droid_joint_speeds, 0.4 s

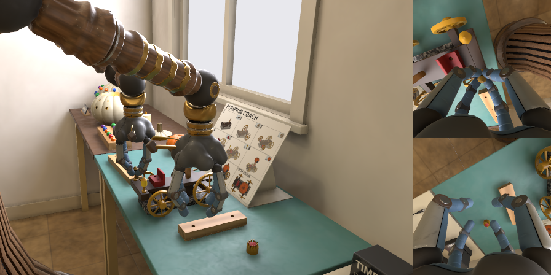R joints 87 87 -115 113 76 -68 7, 493 -539 148, 0 1 -100, 93 38 0, 65, tips 0 -42 179, 43 0 179, 0 43 179, -43 0 179. L joints 3 54 -92 104 54 -96 129, 416 -198 116, 0 -1 -100, -87 -50 0, 10, tips 0 15 178, 15 0 178, 0 -15 178, -15 0 179. Torso joints 463. Base. Camera 196 -1237 546, 39 87 -29, 91 -40 3

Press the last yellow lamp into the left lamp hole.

[-0.01, 0.00, 0.00, -0.02, 0.01, 0.00, -0.01, 0.67, 0.000, 0.000, 0.000, 0.000, 0.000, 0.000, 0.000, 0.000, 0.000, 0.000, 0.000, 0.000, 0.00, -0.01, -0.04, -0.06, -0.01, 0.06, -0.02, 1.00, 0.000, -0.009, -0.012, -0.009, 0.002, -0.012, 0.002, 0.011, -0.014, 0.011, 0.000, -0.016, -0.002, 0.000, 0.000, 0.000]
